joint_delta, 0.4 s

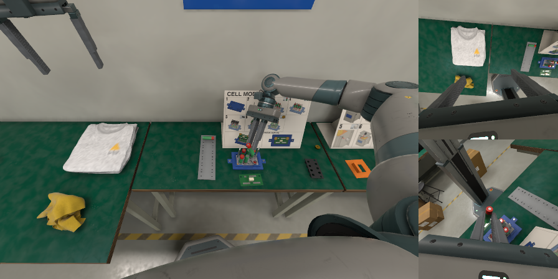R joints 75 52 -94 88 123 -90 102, 479 -280 968, -57 42 -70, 81 42 -41, 17. L joints 120 38 -102 86 113 -98 47, 637 258 1300, 0 0 -100, 0 -100 0, 128. Torso joints 815. Base. Camera 130 -17 1533, 59 -13 -79, -22 -98 0

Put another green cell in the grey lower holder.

R359728548685558927521484 L499499499498499500499500 B500500500
